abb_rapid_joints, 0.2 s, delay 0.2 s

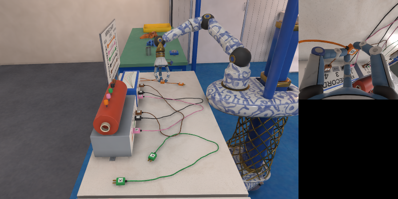R joints 70 62 69 96 -33 66 -93, 494 -111 926, -2 46 -89, -10 88 45, 17, tips 0 -11 133, 24 9 147, -13 3 143. Torso joints 541. Base. Camera 541 1116 1500, 3 -86 -50, -100 -1 -4
MoveAbsJ [70.4,61.6,69.2,95.9,-32.6,65.9,-92.7], vmax, fine, tool0;
g_MoveTo 17.0;
Set_thumb [0.0,-11.0,133.1];
Set_index [23.6,9.3,146.8];
Set_middle [-12.7,3.0,143.5];
Set_torso [540.9];
Set_base [0.0,0.0,0.0];

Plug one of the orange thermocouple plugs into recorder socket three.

MoveAbsJ [72.0,56.7,67.3,102.8,-29.8,52.8,-77.5], vmax, fine, tool0;
g_MoveTo 2.5;
Set_thumb [0.0,-10.5,132.5];
Set_index [6.9,4.5,140.8];
Set_middle [4.6,-0.1,133.8];
